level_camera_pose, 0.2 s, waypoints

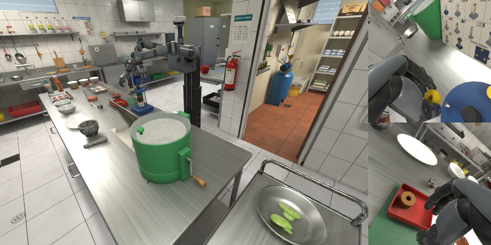R -608 462 1538, 1 100 0, -82 1 -58, 40, tips 17 19 123, 26 75 125, 6 75 124, -13 40 66. L -369 367 1324, 0 100 1, -58 0 82, 21, tips 17 -27 123, 25 -65 125, 6 -64 124, -14 -43 56. Base. Camera 656, -2 51 86, 100 3 0
R348615635501600500418501442040t500500500i500500500m500500500r500500500 L408592581500600501442500582021t500500500i500500500m500500500r500500500 B500500500

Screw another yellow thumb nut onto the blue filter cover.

Rt500499500 L408596581500600501442499582007t503480494i499512496m500510496
